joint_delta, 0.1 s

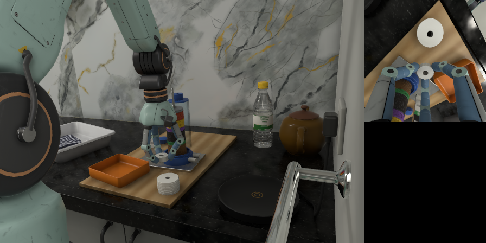R joints 10 25 114 2 35 -100, 426 -76 75, -1 0 -100, 1 100 0, 30, tips 0 -23 146, 20 11 146, -20 11 146. Torso joints 286. Base. Camera -265 -252 369, 95 16 -28, 14 -99 -7

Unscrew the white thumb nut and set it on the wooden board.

R500537511504451577485t500508497i490494495m510495496
